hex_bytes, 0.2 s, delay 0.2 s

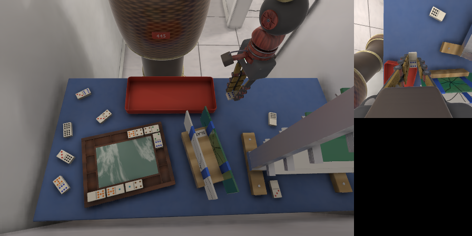R 211 513 330, 0 100 -1, 25 -1 -97, 24. Base. Camera 1374, 3 91 41, 100 -4 0

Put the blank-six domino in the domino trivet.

6508F96E5800803A9BE3E800800800
